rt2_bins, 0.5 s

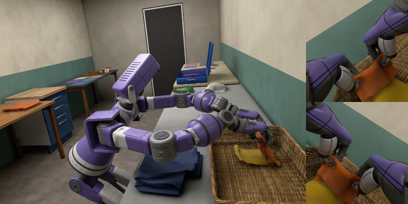R 770 -110 116, 41 9 -91, 89 18 42, 0, tips 17 43 122, 20 59 125, 4 57 124, -12 54 121. L 770 -16 119, 41 -10 -91, -89 19 -42, 0, tips 15 -43 122, 21 -58 125, 4 -58 125, -12 -54 121. Base. Camera 520 -1037 608, -22 93 -28, 97 20 -12

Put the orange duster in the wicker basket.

0 111 128 114 129 140 129 255 128 128 128 128 128 128 128 128 128 128 128 128 111 128 114 129 140 128 255 128 128 128 128 128 128 128 128 128 128 128 128 128 128 128
